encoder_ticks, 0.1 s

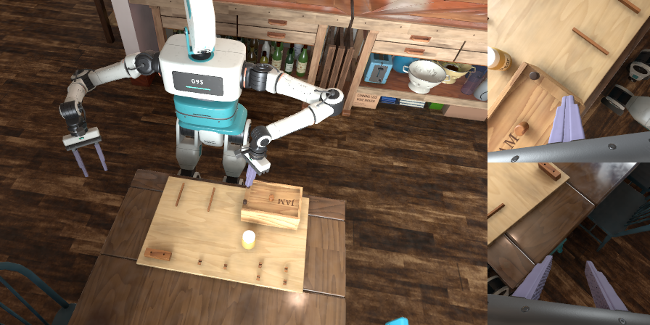R joints 24 69 -12 111 -99 83 -9, 470 -359 171, 36 25 -90, 58 -82 0, 64. L joints 105 69 -113 128 -94 70 13, 379 255 122, 13 -12 -98, -71 -71 -1, 0. Torso joints 340. Base. Camera 1217 353 1325, -61 -9 -79, -17 98 2
2326,2838,1909,3316,920,2997,1945,64,3237,2838,768,3506,975,2847,2201,0,340,0,0,2048

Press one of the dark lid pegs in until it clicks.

2336,2832,1902,3312,916,3004,1945,64,3225,2834,760,3499,968,2832,2198,0,339,0,0,2048
